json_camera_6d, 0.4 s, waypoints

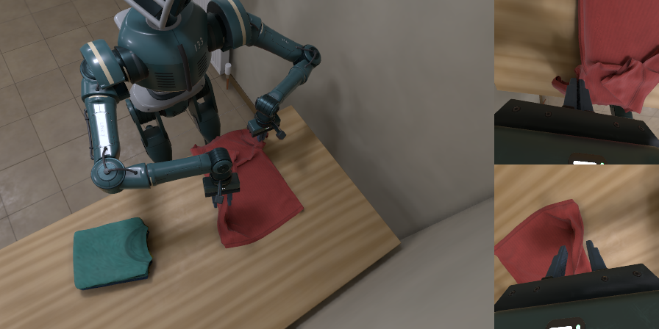R -83 128 1128, -3 67 74, -98 15 -17, 36. L 52 -103 1283, -7 43 90, -89 38 -25, 3. Base. Camera 2010, 8 -43 -90
{"right": {"position": [-0.083, 0.128, 1.128], "rotation": [0.221, 0.728, -0.649, -0.975, 0.147, -0.166], "gripper": 0.036}, "left": {"position": [0.052, -0.103, 1.283], "rotation": [0.451, 0.821, -0.351, -0.889, 0.381, -0.253], "gripper": 0.003}, "base": [0.000, 0.000, 0.000]}

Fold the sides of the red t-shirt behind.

{"right": {"position": [-0.085, 0.145, 1.121], "rotation": [0.290, 0.699, -0.654, -0.957, 0.216, -0.195], "gripper": 0.036}, "left": {"position": [0.042, -0.098, 1.274], "rotation": [0.494, 0.806, -0.327, -0.869, 0.439, -0.230], "gripper": 0.001}, "base": [0.000, 0.000, -0.001]}
